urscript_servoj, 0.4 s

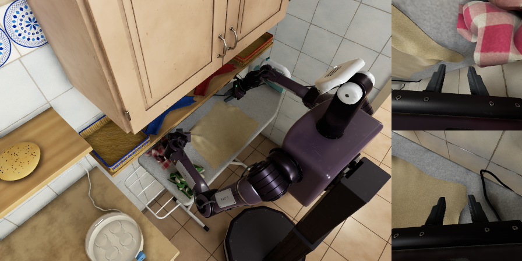R joints 38 27 -26 55 -55 -20 26, 676 -208 948, 47 44 -77, 69 -73 0, 40. L joints 22 22 -16 75 -49 -35 29, 633 163 940, 52 -38 -77, 60 80 0, 40. Torso joints 885. Base. Camera -73 606 2140, 46 -36 -81, -63 -78 -2
servoj([0.6696, 0.4774, -0.4508, 0.9671, -0.9530, -0.3464, 0.4623]) # right
rq_move(162) # right
servoj([0.3923, 0.3873, -0.2815, 1.3031, -0.8473, -0.6075, 0.5062]) # left
rq_move(162) # left
set_torso([0.885])
set_base([0.000, 0.000, 0.0000])

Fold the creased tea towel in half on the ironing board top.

servoj([0.6880, 0.5098, -0.4164, 1.0741, -1.0475, -0.3973, 0.5655]) # right
servoj([0.4195, 0.3969, -0.2341, 1.3958, -0.9767, -0.6753, 0.6213]) # left
set_torso([0.842])
